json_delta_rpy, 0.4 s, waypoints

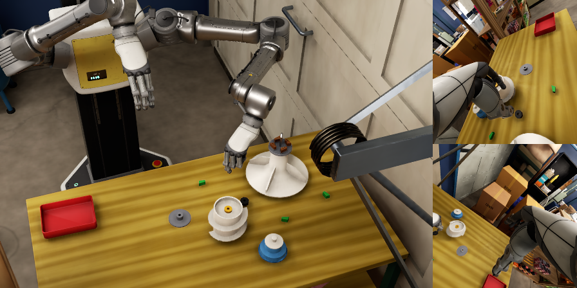R 614 12 528, 0 0 -100, 100 0 0, 104, tips 9 -10 133, 25 112 135, 7 113 135, -11 113 131. L 646 281 172, 0 1 -100, -55 83 0, 29, tips 13 -19 134, 16 -83 135, 7 -47 80, -11 -44 71. Base. Camera 1828 -244 1544, -66 26 -70, 35 94 1

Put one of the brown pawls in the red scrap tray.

{"right": {"position": {"x": 0.1, "y": 0.1, "z": -0.1}}, "left": {"position": {"x": -13.9, "y": 152.5, "z": 36.2}, "rotation": {"roll": -0.3, "pitch": 0.5, "yaw": -28.2}, "thumb": {"thumb_x": -0.1, "thumb_y": -0.2, "thumb_z": 0.0}, "index": {"index_x": 0.0, "index_y": 0.2, "index_z": 0.0}, "middle": {"middle_x": -0.7, "middle_y": -0.5, "middle_z": -0.4}, "ring": {"ring_x": 0.0, "ring_y": 0.0, "ring_z": 0.1}}}
